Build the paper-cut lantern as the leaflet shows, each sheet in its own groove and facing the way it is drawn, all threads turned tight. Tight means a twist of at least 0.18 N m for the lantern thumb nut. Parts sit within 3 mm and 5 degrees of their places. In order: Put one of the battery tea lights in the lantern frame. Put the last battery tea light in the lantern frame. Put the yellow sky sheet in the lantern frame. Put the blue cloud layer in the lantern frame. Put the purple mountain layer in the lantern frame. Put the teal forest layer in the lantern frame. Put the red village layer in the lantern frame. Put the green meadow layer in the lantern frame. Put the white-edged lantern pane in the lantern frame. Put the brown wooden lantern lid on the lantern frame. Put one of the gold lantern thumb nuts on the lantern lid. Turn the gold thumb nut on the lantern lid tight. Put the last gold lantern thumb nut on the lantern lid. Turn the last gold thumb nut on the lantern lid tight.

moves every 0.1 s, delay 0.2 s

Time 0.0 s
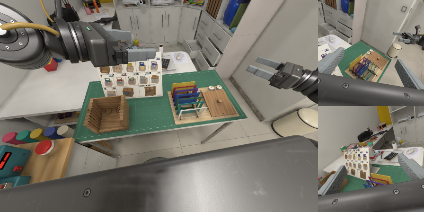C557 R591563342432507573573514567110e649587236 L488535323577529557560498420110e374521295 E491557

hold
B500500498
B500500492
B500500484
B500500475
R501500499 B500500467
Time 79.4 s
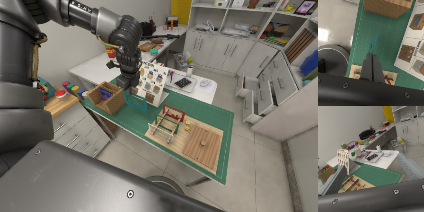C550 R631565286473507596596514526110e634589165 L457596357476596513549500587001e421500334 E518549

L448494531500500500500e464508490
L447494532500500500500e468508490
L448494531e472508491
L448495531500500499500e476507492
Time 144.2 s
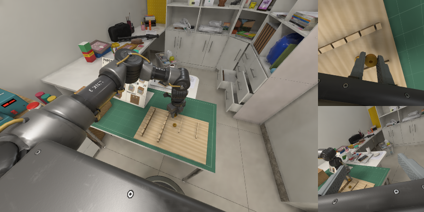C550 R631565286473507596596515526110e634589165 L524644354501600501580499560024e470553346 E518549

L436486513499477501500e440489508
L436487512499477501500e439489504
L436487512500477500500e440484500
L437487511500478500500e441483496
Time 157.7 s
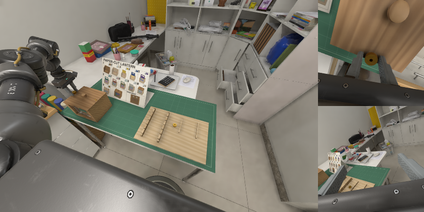C550 R631565286473507596596514526110e634589165 L355624386500600500488500401033e386548334 E518549

L500500500500500500467
hold
L500500500
hold
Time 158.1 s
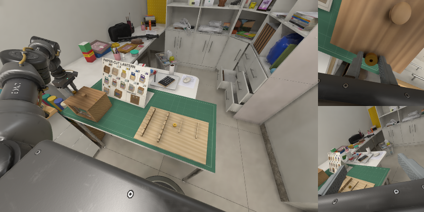C550 R631565286473507596596514526110e634589165 L355624386500600500489500401033e387548335 E518549

L500500500500504500500
L500500500500523500500
L500500500500545500500
L500500500500560500500
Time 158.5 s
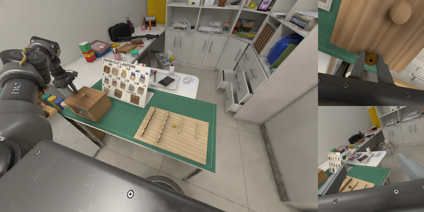C550 R631565286473507596596514526110e634589165 L355624386500600500489500401024e387548335 E518549

L500500500500563500500e490490492
L500500500500563500500
L500500500500563500500
L500500500500563500500
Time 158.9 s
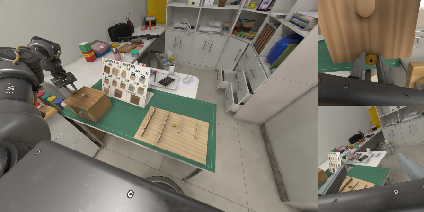C550 R631565286473507596596514526110e634589165 L355624386500600500437500422024e384546332 E518549

L500500500500564500500
L500500500499564500500e500495500
L500500500499564500500e501498501
L500500500500563500500e502502501
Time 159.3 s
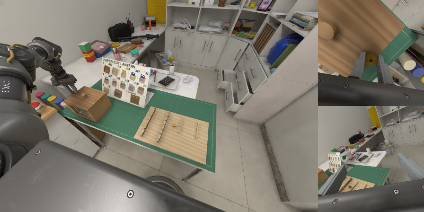C550 R631565286473507596596514526110e634589165 L355624386500600500400500502024e382542331 E518549

L500500500500563500500
L499499500500564500500e500501501
L499499500500564500500
L499499500500564500500e501502501
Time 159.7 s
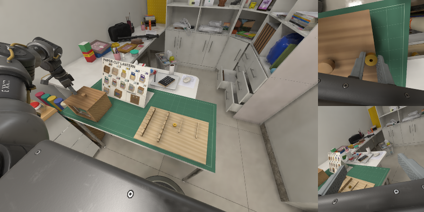C550 R631565286473507596596514526110e634589165 L355624386500600500434500575024e382542331 E518549

L499499500500563500500
L499499500500563500500e501501501
L499499500500563501500e501500500
L499499500500564501500
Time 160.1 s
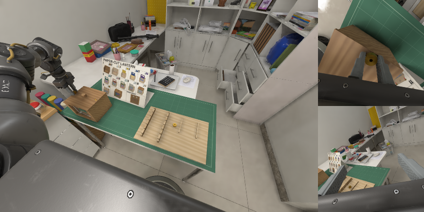C550 R631565286473507596596515526110e634589165 L355623386500600500510500599024e382542331 E518549

L499499500500563500500e501500501
L499499500500564500500e501501501
L499499501500564500500
L500499501500563500500e499500501
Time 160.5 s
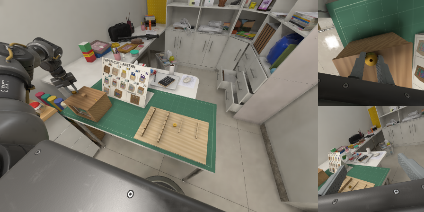C550 R631565286473508596596514526110e634589165 L355624386500600500573500569024e382541330 E518549

L500499501500564500500e499500501
L500499501500563500500e500501501
L500499501500564500500e501500501
L500499501500564500500e501500501
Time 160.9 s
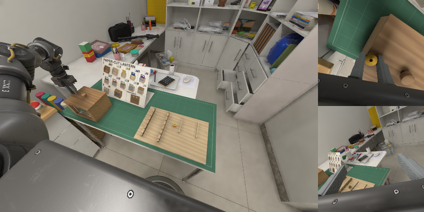C550 R631565286473507596596514526110e634589165 L355624386500600500599500483024e382542331 E518549

L500499500500560500500
L500499500500541500500
L500499500500520500500
hold
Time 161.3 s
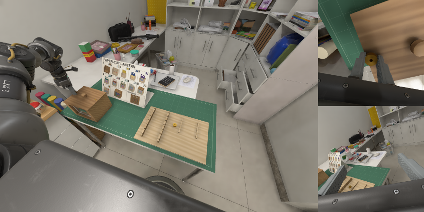C550 R631565286473507596596514526110e634589165 L355624386500600500556500417024e382541331 E518549

hold
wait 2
L500499500500500500510
L500499500500500500509
hold
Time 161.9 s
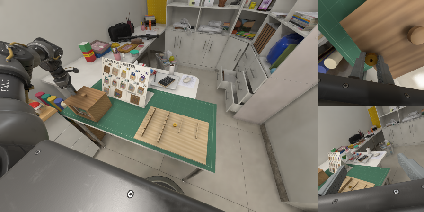C550 R631565286473507596596514526110e634589165 L355624386500600500540500409024e382541330 E518549

hold
L500500500500496500500
L500500500500477500500
L500500500500455500500
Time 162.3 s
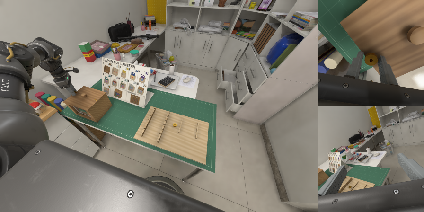C550 R631565286473507596596514526110e634589165 L355623386500600500540500409033e381541330 E518549

L500500500500441500500
L500500500500437500500
L500500500500437500500
L500500500500436500500
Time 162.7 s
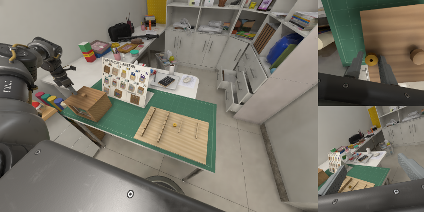C550 R631565286473507596596514526110e634589165 L355623386500600500583500444033e382543331 E518549

L501500499500437500500e499502500
L501500499500437500500
L500499499500437500500e497498498
L500500500500437500500e499498499
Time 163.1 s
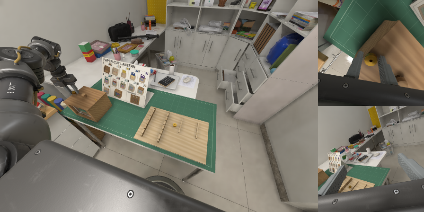C550 R631565286473508596596514526110e634589165 L355624386500600500597500523033e384546333 E518549

L500500501500436501500
L500500500500436501500e500500499
L500500500500437500500e500500500
L500500499500437500500
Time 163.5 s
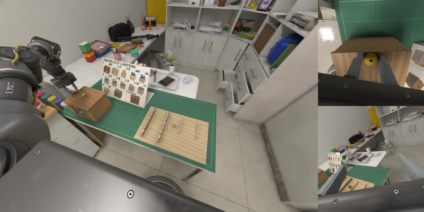C550 R631565286473507596596514526110e634589165 L355624386500600500549500587033e384546333 E518549

L500500499500437500500e500500500
L500500500500436500500e498498499
L500499500501436500500
L500500499500436500500e499500500
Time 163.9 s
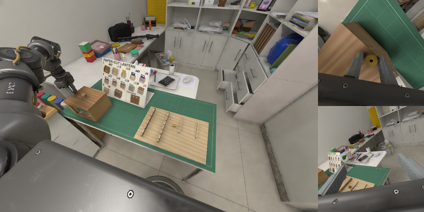C550 R631565286473507596596514526110e634589165 L355624386500600500470500595033e384546333 E518549

L500500499500437500500
L500500500500437500500e501500501
L501500500500437500500e498498499
L500500500500437500500
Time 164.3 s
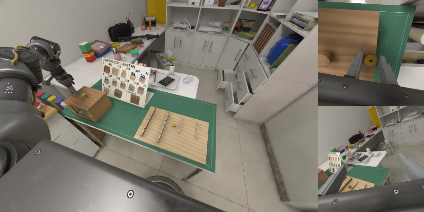C550 R631565286473507596596514526110e634589165 L355623386500600500409500542033e384546333 E518549

L500500499500436500500e500500500
L500500499500436500500e498499499
L500500500501436500500
L500500500501436500500e499502499
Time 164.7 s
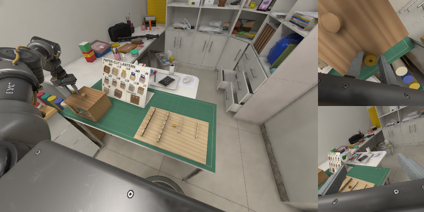C550 R631565286473507596596514526110e634589165 L355624386500600500407499463033e384546333 E518549

L500500500500437500500e503502503
L500500500500441500500
L500500500500460500500
L500499500500481500500
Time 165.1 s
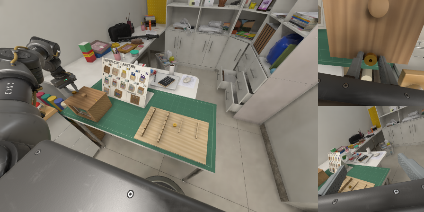C550 R631565286473507596596514526110e634589165 L355624386500600500464500407033e384546332 E518549

L500500500500496500500
L500500500
hold
hold
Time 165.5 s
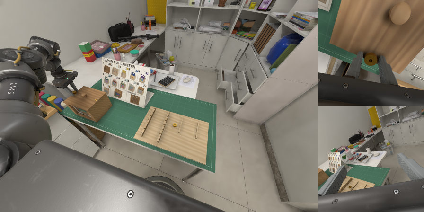C550 R631565286473507596596514526110e634589165 L355624386500600500490500401033e385547333 E518549

L500499500500500500467
hold
hold
hold
hold
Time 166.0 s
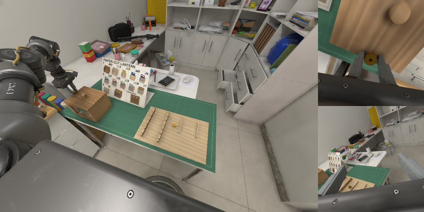C550 R631565286473507596596514526110e634589165 L355623386499600500490500401025e384547333 E518549

hold
L501500500500513500500
L501500500500534500500
L500500500500553500500
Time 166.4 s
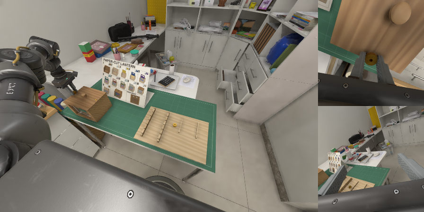C550 R631565286473507596596514526110e634589165 L355623386500600500490500401024e384547333 E518549

L500500499500562500500
L500500499499563500500
L500500499499564500500
L500500499499563500500e497489497
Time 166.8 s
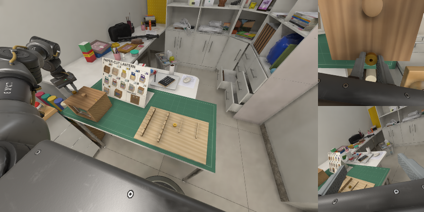C550 R631565286473507596596514526110e634589165 L355623386500600500438500421024e383545332 E518549

L500500499500564500500e496493496
L500500499500564500500
L500500499499564500500e499500501
L500500499499563500500
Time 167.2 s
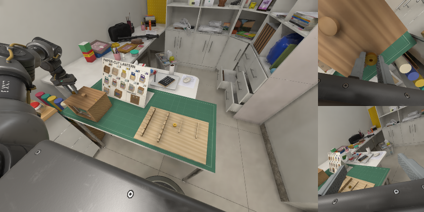C550 R631565286473507596596514526110e634589165 L355623386500600500402500481024e381542330 E518549

L500500499500563500500e502503501
L500500499500564500500
L500500499500564500500e500501500
L500500499500563500500
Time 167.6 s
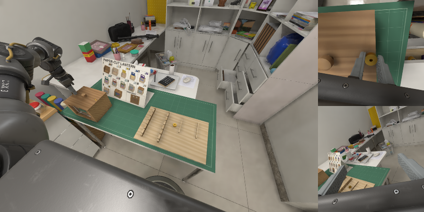C550 R631565286473507596596514526110e634589165 L355623386500600500426500567024e381542330 E518549

L500500499500563501500e501503500
L500500500500564501500
L500500500500564500500
L500500500500563500500e500499500
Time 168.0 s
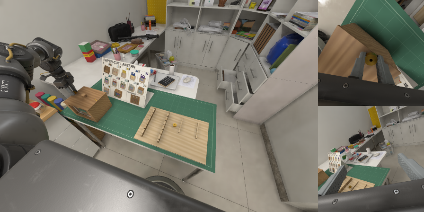C550 R631565286473507596596514526110e634589165 L355624386500600500500500600024e381542330 E518549

L500500500500563500500e501503501
L500500500500563500500
L500500500500564500500e500500500
L500500500500564500500e500500500
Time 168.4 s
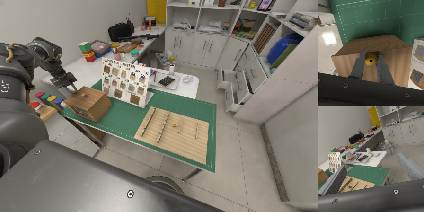C550 R631565286473507596596514526110e634589165 L355624386500600500573500569024e381542330 E518549

L500500500500564500500
L500500500500564500500e501499500
L500499500500564500500e501501501
L500499500500563500500
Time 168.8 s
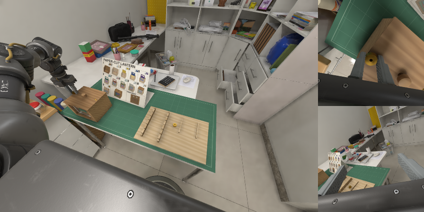C550 R631565286473507596596514526110e634589165 L355623386500600500600500493024e381541330 E518549

L500499500500564500500e500499500
L500499500500551500500
L500499500500529500500
L500499500500510500500
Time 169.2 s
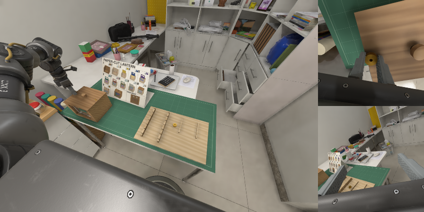C550 R631565286473507596596514526110e634589165 L355624386500600500563500422024e381541330 E518549

hold
hold
L501499500500500500510
L501499500500500500509
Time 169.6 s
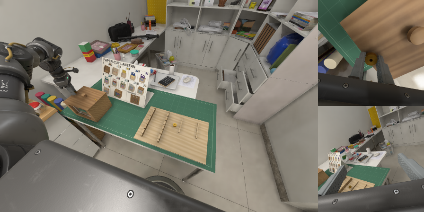C550 R631565286473507596596514526110e634589165 L355624386500600500541500409024e381541330 E518549

hold
hold
L500500499500496500500
L499500499500477500500
L499501499500456500500
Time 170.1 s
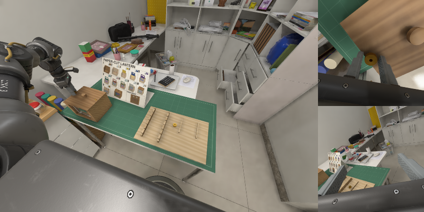C550 R631565286473507596596514526110e634589165 L355623386500600500540500409033e381541330 E518549

L499500500500441500500
L500500500500437500500
L501500500500436500500
L501500500500437500500
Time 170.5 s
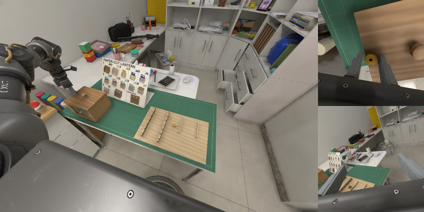C550 R631565286473507596596514526110e634589165 L355623386500600500577500436033e381543331 E518549

L500500499500437500500e504505502
L500500500500437500500e503502501
L500500500500437500500e501499500
L500500500500436500500e501499499
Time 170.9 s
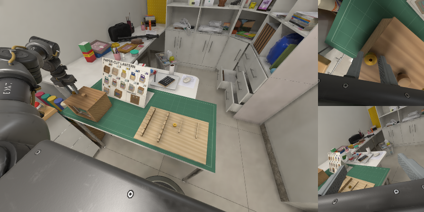C550 R631565286473507596596514526110e634589165 L355624386500600500599500513033e383546332 E518549

L500499500500437500500e501499500
L500500500500437500500e501500500
L500500500500436500500e500499500
L500500500500436500500e500499500
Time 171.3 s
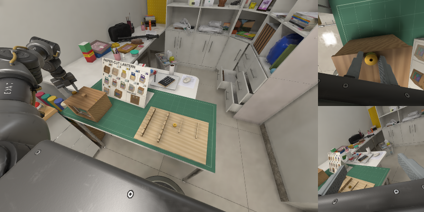C550 R631565286473507596596514526110e634589165 L355624386500600500558500581033e383546332 E518549

L500500499500436500500e500501500
L500500499500437500500e500500499
L500500500500436500500e500499500
L500500500500436500500e499498500
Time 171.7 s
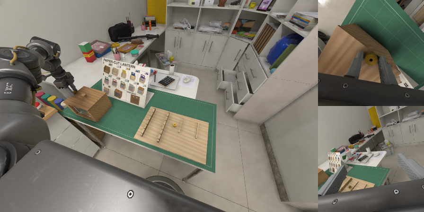C550 R631565286473507596596514526110e634589165 L355624386500600500480500598033e383546332 E518549

L500500500500436500500
L500500500500436500500e500500501
L500500500500436500500
L500499500500437500500e498497499
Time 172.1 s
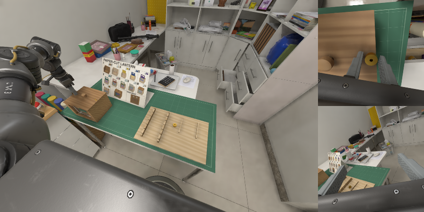C550 R631565286473507596596514526110e634589165 L355624386500600500415500552033e383546332 E518549

L500500499500437500500
L500499500501437500500e497499497
L500500500501436500500e499502499
L500500500500436500500e499498500
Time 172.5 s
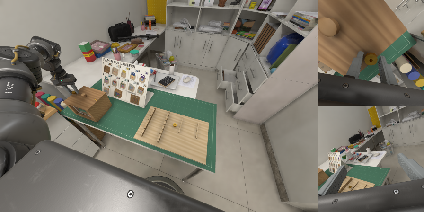C550 R631565286473508596596514526110e634589165 L355623386500600500404500473033e383545332 E518549

L500500500500436500500
L500500500500440500500
L501500500500459500500
L500500499500481500500
